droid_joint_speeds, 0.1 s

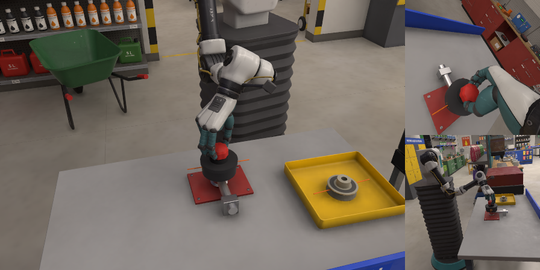R joints 19 4 95 -29 -95 57, 481 -347 123, 1 1 -100, 42 -91 0, 37, tips 15 20 124, 24 72 125, 6 72 125, -10 42 57, -22 41 51. Torso joints 453. Base. Camera 1110 -629 638, -77 29 -56, 38 93 -3

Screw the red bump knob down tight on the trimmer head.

[0.61, -0.08, -0.98, -0.29, -0.89, 1.82, 0.77, 0.000, 0.000, 0.000, 0.000, 0.000, 0.000, 0.000, 0.000, 0.000, -0.009, 0.011, -0.011, 0.000, 0.000, 0.000, 0.000, 0.000, 0.000, 0.00]
